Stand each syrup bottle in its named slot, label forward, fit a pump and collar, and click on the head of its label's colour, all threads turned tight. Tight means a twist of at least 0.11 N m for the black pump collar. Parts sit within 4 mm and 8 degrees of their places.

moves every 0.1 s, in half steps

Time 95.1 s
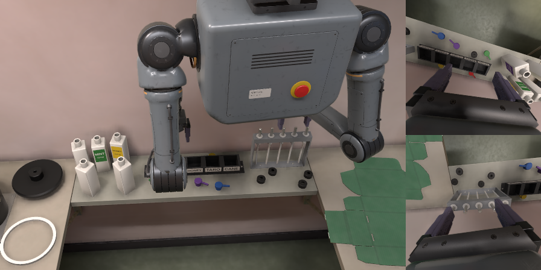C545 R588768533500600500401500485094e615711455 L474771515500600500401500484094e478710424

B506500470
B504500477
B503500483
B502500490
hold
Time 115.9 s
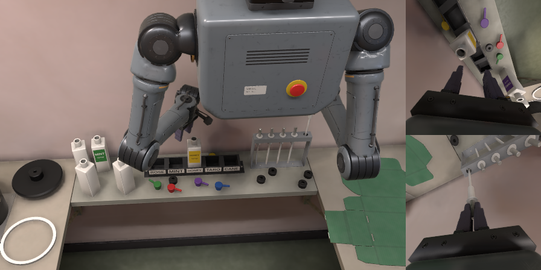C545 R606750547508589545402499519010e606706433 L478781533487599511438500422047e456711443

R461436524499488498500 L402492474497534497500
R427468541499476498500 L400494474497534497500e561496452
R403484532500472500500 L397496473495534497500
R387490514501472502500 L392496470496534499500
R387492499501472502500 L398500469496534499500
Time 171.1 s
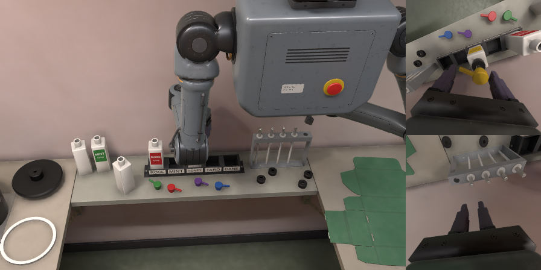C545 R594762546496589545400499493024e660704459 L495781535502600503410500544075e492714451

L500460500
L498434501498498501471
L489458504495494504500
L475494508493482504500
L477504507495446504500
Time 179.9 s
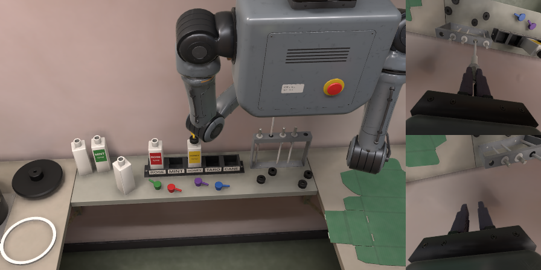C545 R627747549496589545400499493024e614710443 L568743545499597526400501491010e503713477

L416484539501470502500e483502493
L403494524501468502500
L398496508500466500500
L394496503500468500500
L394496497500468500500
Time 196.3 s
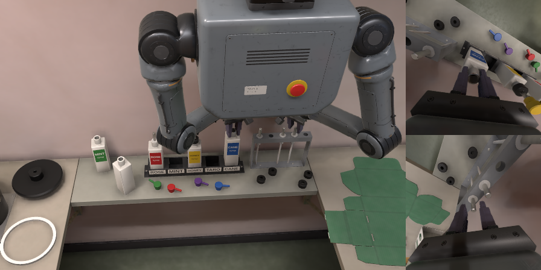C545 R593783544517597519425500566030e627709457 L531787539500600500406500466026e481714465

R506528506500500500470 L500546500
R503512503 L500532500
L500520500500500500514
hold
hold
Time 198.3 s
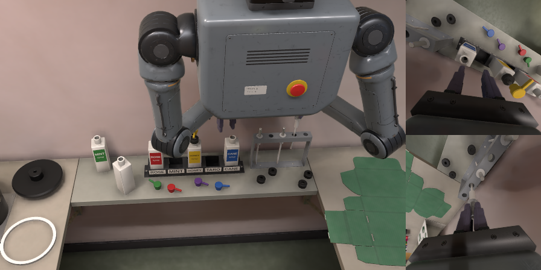C545 R594762545517597520424500566010e630707456 L521776539500600500406500466041e477714461

R500400500e501500504 L397468498
R501400502e494504508 L391480498
R487414491498494501500e500502513 L391488498500504500500
R456444472500480500500e513496509 L393492499500510500500
R425470460500468500500 L395496499501518502500
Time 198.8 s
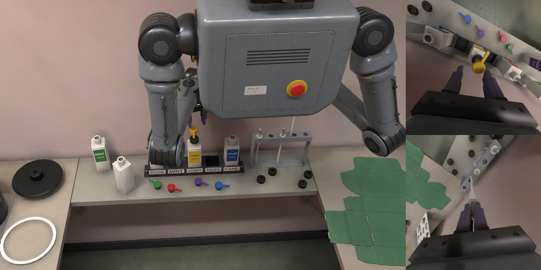C545 R588741541515597521418500558010e631707458 L491771538501600500404501471046e475714450

R405482469500464500500 L397500498501528502500
R393486487500464500500 L398500500501536502500
R390490496498464501500 L399502500499538503500
R387494499498462501500 L401504499498538501500
R387496501501462502500 L401506499500536500500
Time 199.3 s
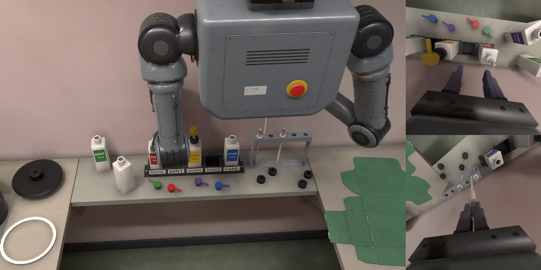C545 R558738538507597525403501526010e625710470 L463772538500600500400500504046e479714449

R390498504501464502500 L402508501500538500500
R391502506498464501500 L401510499501538502500
R398506508498466501500 L401508499501538502500
R418516504501470502500 L401510499500538500500
R447520504501478502500 L402512501500536500500
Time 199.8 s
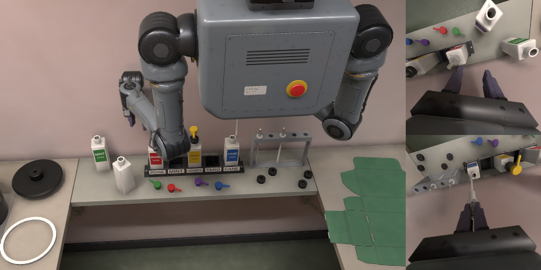C545 R532740540499597526400500495010e608713480 L436775538501600500408501539046e478714458

R476512503 L404514500501536502500
L401514499501538502500
L401516499500538500500e434492537
L402518501500536500500e422486532
L403520498501536502500
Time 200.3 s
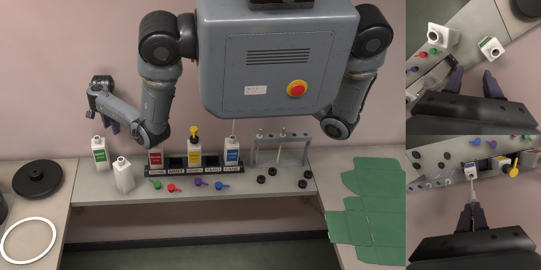C545 R531741540498597526400500493010e606713481 L409780538500600500428500569046e462713468

L410522499500536500500
L424526498500532500500
L446524500501522502500
L474514498500512500500
hold
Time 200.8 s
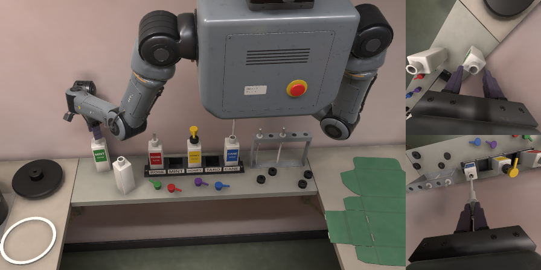C545 R531741540498597526400500493010e606713481 L394785537501600500444500583046e444707472

L501500502
hold
R500508500 L502512499
R498528501 L503538503501498502500
R499552498 L503554503
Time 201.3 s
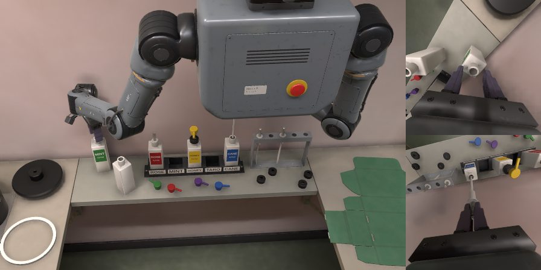C545 R530745540498597526400500493010e607713481 L395791538500600500444500583046e443707472

R499574498 L502546499
R500588500 L498528501500500500460
R501594502 L500512500500500500460
R501594502 L500502500500500500460
R500592500
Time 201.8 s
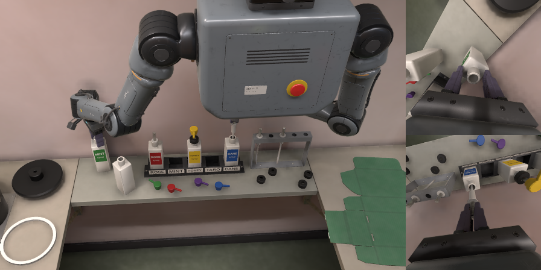C545 R531770540498597525400500493010e611712484 L395796538500600500444500583039e440705473

R499586498 L500500500
R500572500 L500500500500500500468
R500556500
R499536498
R499518498502500499514
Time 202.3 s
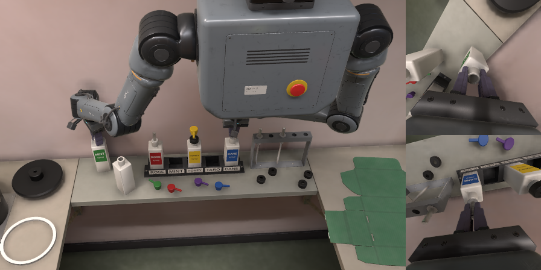C545 R531786540498597526400500493010e611711486 L395796538500600500444500583027e440705473

R500506500
hold
hold
hold
hold
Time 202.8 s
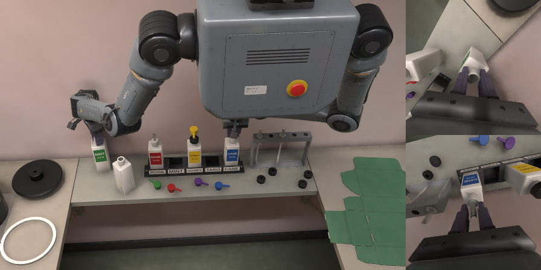C545 R531786540499596526400500493024e611711487 L395796538500600500444500583027e440705473

L500492500
R500500500 L501474502
L500464487
L503474449
L508486416
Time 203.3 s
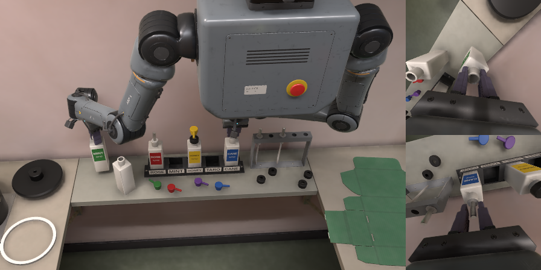C545 R531786540498596526400500493024e611711487 L395790530500600500444500583027e444708468

L508490405500500500500
R499488498 L505488408e542516441
R499456490 L505490408e545514449
R515446472498500501531 L507490408
R545474450496500499500 L507490408
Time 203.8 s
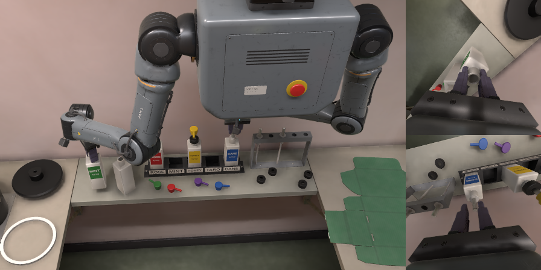C545 R533778536498597525400500493024e614711485 L397787505499600500444499583027e455712452

R572512440496500499500 L521490412
R587536450494500500500e572484457 L554492425500502500500
R596546464494500500500e566482457 L583494445500504500500
R596552471494500500500 L598494459
R594556471494500500500 L604494472499504498500
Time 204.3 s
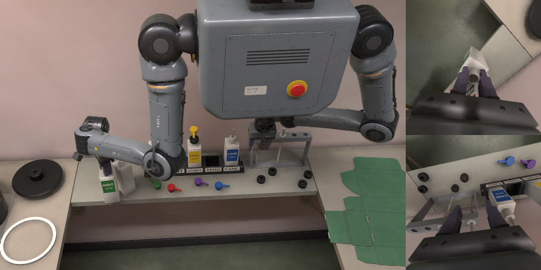C545 R557789524498598520400500493055e632707472 L416784488499600500445499584027e474712438

R594556477494500500500 L605494488499504498500
R593556482495500497500 L605494507500504500500
R591560482495500497500 L604492524500504500500
R591562482494500500500 L599492536
R590562485494500500500e528482496 L596494552502502499500
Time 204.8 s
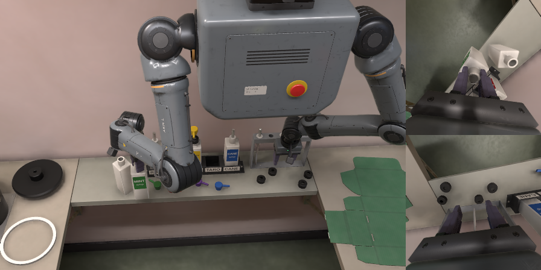C545 R583806519499599514400500493055e642702465 L445782493499600500448500585027e485706423

R588562486494500500500 L590494560500504500500
R586566486494500500500 L584494568499504498500
R580566488494500500500 L577496579501504497500
R565560493 L568498586502504499500
R541546496497500499500 L557498589
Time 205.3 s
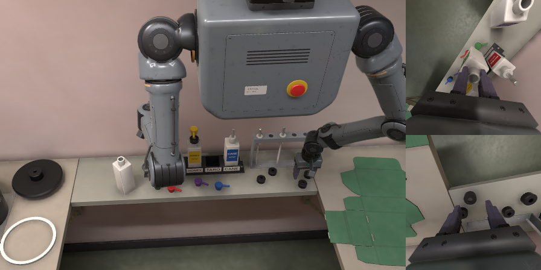C545 R604823515500600509400500493055e645700466 L466782514499600500451500587027e476708427

R516522497 L547498597500504500500
R504504501 L536500596
L522502583500502500500
L508504560500502500500
R497500499 L501502531502502499500
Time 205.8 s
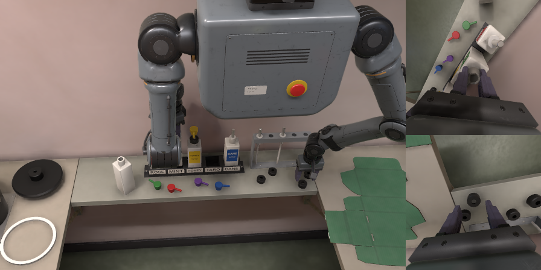C545 R605824515500600509400501493055e644701467 L473782535499600500453500588027e473714448

hold
hold
hold
R499528504501500502500 L497500499
R499554504 L497504497497498499500
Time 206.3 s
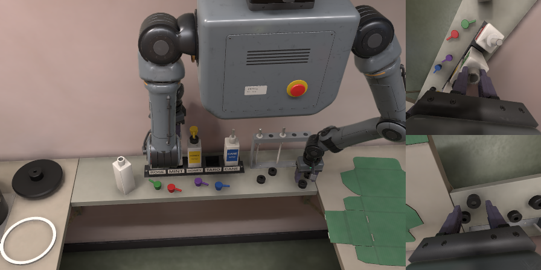C545 R605829516499600509400500493055e642702468 L473782535500600500454500589027e472714448

R497550503 L497516497
R499530504500500500460 L500530500500500500500
R501514502500500500460 L500544500
R500504500500500500460 L500548500
R500500500500500500460 L500538500
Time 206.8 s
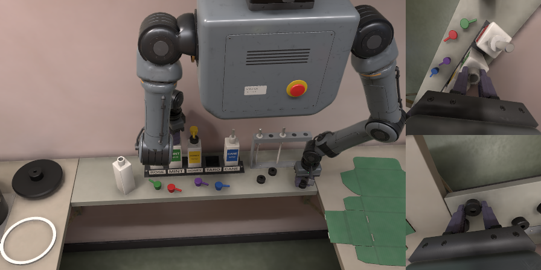C545 R604835516499600509400500493036e636705471 L472793535500600500453500588027e467714450

R500500500500500500462 L500524500500500500514
R500500500 L500512500
L500502500
hold
hold
hold
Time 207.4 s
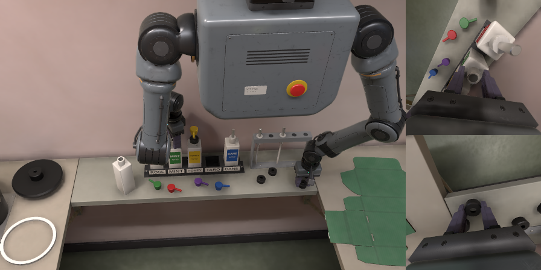C545 R604835516499600509400500493035e636705471 L472795535500600500453500588041e465713451

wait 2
R500496500
R500480500
R500464494 L502494499
R500452460e547472469 L503466501
R495446424 L499438496500498500506
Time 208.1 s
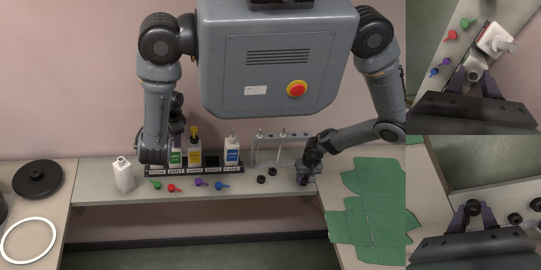C545 R604827513499600509400500493035e642702467 L472791535500600500453500588041e467713450

R487440412 L481440464501488504500
R475434420 L459456435504476507500
R458430433 L436470430505470509500
R448426447500498500500 L422476438503468510500
R437424465500492500500 L413480447503470510500
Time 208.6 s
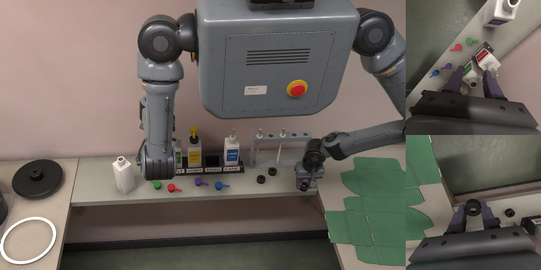C545 R596809493499600509400500492035e653692454 L460780521494600502436494576047e470710433

R428424478500484500500e509494501 L412486452503470510500
R422428493500472500500e500504515 L407492457503470510500
R420432506500466500500e489514520 L405496464501470510500
R415436518499464503500e477524520 L405506469501470510500
R414440527499462503500e462534514 L407518476501470510500
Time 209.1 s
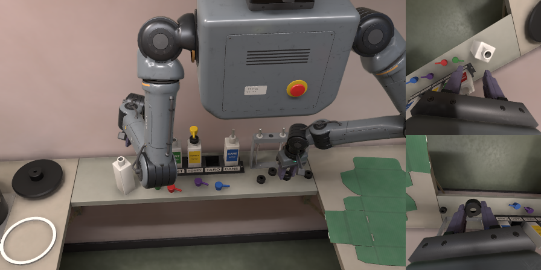C545 R575789492496600508406499467035e652694458 L434778510485599501418486555047e469708426

R417446536498462501500 L428530491501474510500
R416450540498464501500 L456536505500474508500
R417454549500464500500 L479524506508444504500
R421460556500464500500 L495508504518412503500
R425468563500464500500 L503502501521398502500
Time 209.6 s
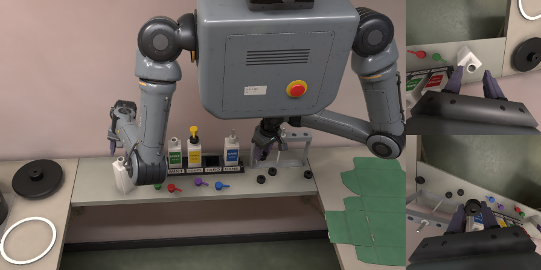C545 R552776504493600505423498436035e629707454 L423785509479598498402480509047e464708428

R426474567498464501500 L500500500523394501500
R432480578500464500500 L501498502524394503500
R436488583500464500500 L500500500522394504500
R446500588500464500500 L500500500521396502500
R457512591498464501500 L501500502521396502500
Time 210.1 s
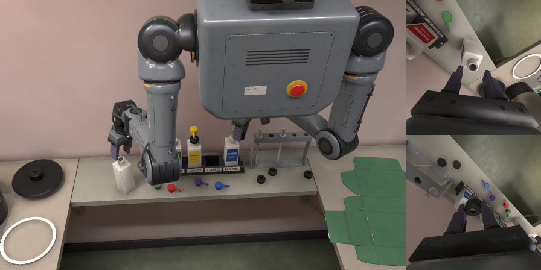C545 R534772525491600501450497414035e597714462 L423784509479598499443487419047e474710431

R473518582500468500500 L502500499521394502500
R484520564501468502500 L500500500521402502500
R494514535504442501500 L501502497513440500500
R499504511508418500500 L499502498503480501500
R500500500506440500500 L497500499
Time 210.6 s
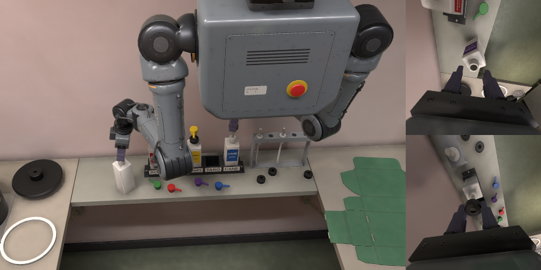C545 R530776539491600500498500400035e591714480 L423785509479598499507500400047e480712437

hold
L502500499500500500500
R499500498
R499500498500500500500
hold
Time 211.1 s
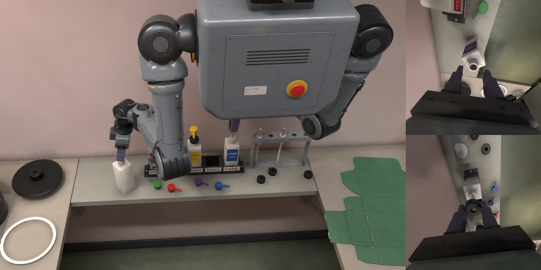C545 R530776539491600500507500400035e591713481 L423785509479598498508500400047e479712437

R500510500
R497528499
R499542498498500501500
R500552500
R500550500
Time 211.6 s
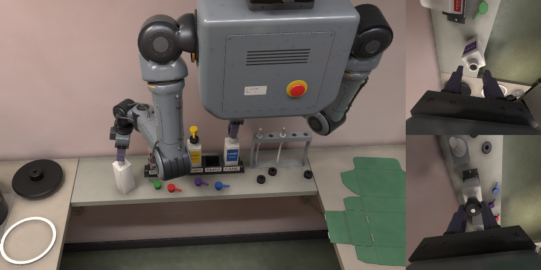C545 R529784539491600499507499400035e597713486 L423785509479598498507500400047e479712437

R503540501
R500524500502526499500
R500510500500568500500
R499504498500598500500
R500504500500608500500
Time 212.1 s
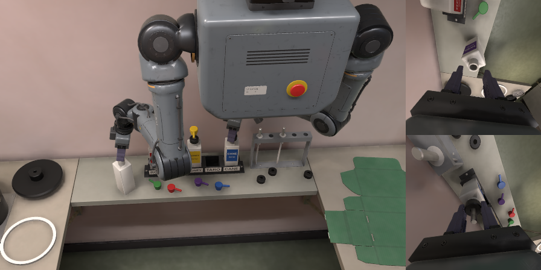C545 R530790539492600503464500407035e599713484 L424785509479598498507500400047e479712437

R500504500500610500500
R500504500500610500500
R502504499501608502500
R502504499501610502500
R501504497500610500500
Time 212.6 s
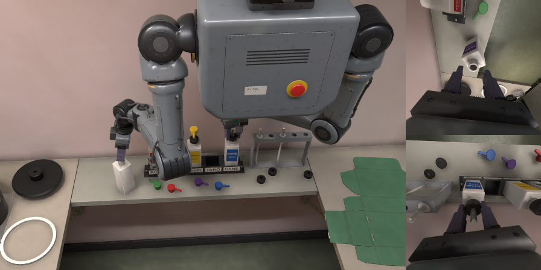C545 R530790540498600509402500483035e598714477 L424785509479598498507500400047e479712437

R499504498500610500500
R501504497500610500500
R501504497499610503500
R501504496501608502500
R499504496500608500500
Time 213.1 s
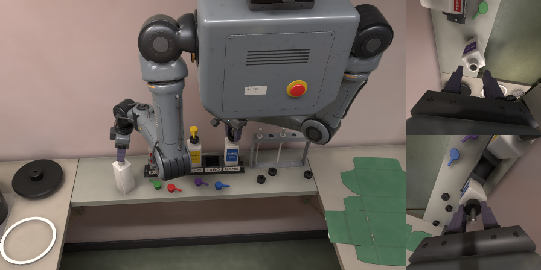C545 R531790539507600506434500575035e590714477 L424785509479598498507500400047e479712437

R499504496498610501500e457492503
R499504496500610500500
R497504497499578503512
R495502497500520506500
R496504499500480508500
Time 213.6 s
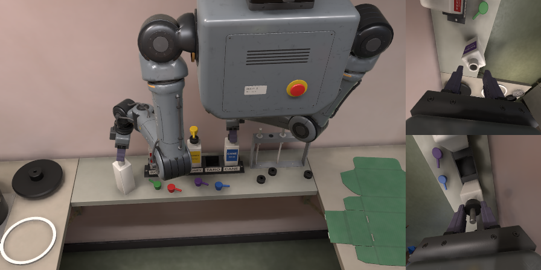C545 R531790539508600500501500600035e581712476 L423785509479598498507500400047e479711437

R495502497499468509500
R495500497499466509500
R498500501499466509500
R500500500498450507500
R498500501499420504500
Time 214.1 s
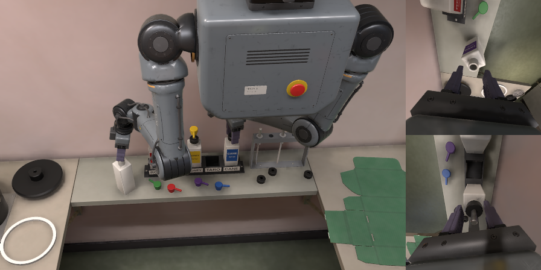C545 R530791539500600500465500594047e584713472 L423785509479598498507500400047e479711437

R500500500499398503500
R500500500500392500500
R501500502500392500500
R500500500500392500500
R500500500500392500500
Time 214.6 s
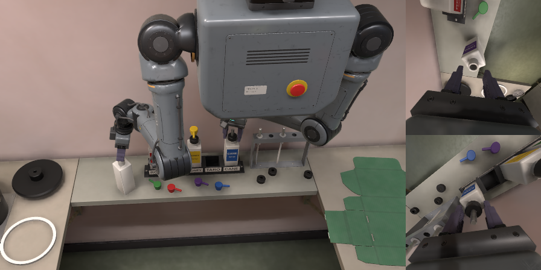C545 R530791539500600500402500520047e591714475 L423785509479598498507500400047e479711437

R499500498500392500500
R500500500498392501500
R500500500498392501500
R500500500500394500500
R500500500500394500500e512496538 L500500500
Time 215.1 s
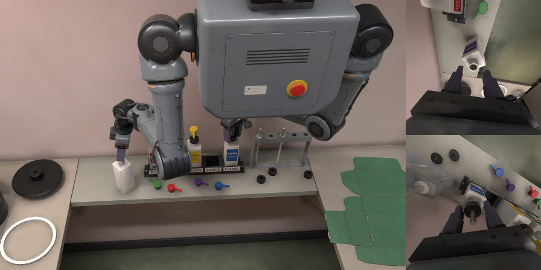C545 R530791539500600500433500426047e595713481 L423785509479598498507500400047e479711437

R500500500500392500500
R501500502500392500500
R500500500498392501460
R498500501498392501460
R500500500500442500460
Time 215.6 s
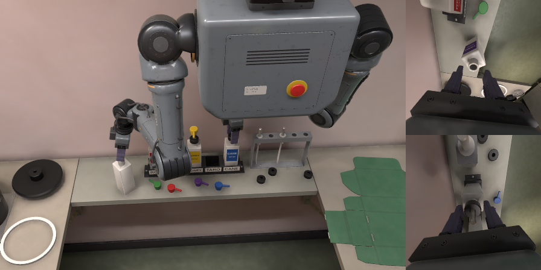C545 R530790539500600500530500405047e598711494 L423784509479598498507500400047e479712437

R502500499500530500500
R499500496498590501462
R497500499500608500500
R498502501500610500500
R500502500500610500500
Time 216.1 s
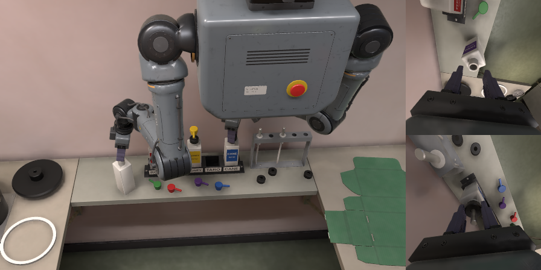C545 R530790539500600500463500407036e596713485 L423785509479598498507500400047e479712437

R499502498500610500500
R499502498500610500500
R499502498500610500500
R499502498501610502500
R500502500501608502500
